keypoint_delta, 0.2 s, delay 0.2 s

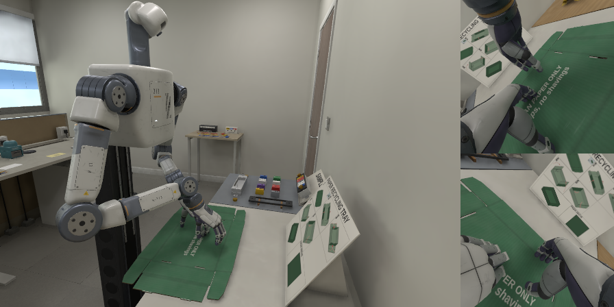R -67 537 778, -12 99 1, 99 12 -4, 54, tips 15 12 124, 21 82 125, 4 81 125, -12 82 122, -27 85 109. L -142 571 876, 0 100 0, -84 0 54, 96, tips 15 12 123, 21 -105 124, 4 -107 125, -13 -107 122, -28 -104 102. Base. Camera 588, 1 26 97, 100 -3 0

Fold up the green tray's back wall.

R574496502463482500467505500t500500500i500500500m500500500r500500500 L505511499490494506490506506t500500500m501495501 B500500500
